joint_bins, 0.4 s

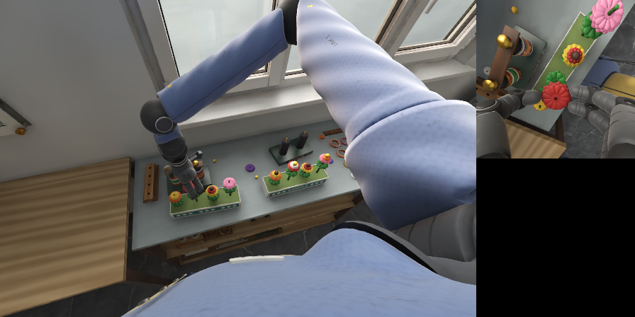R joints 92 12 -112 120 -70 -9 -9, 521 72 950, 0 1 -100, -91 -42 0, 45, tips 0 -35 160, 15 32 160, -15 32 160. Torso joints 851. Base. Head -15 55. Camera 127 -23 1655, 55 -15 -82, -26 -97 0

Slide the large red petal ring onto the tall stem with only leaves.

127 128 127 127 129 127 126 69 128 128 128 128 128 128 128 128 128 128 128 128 128 128 128
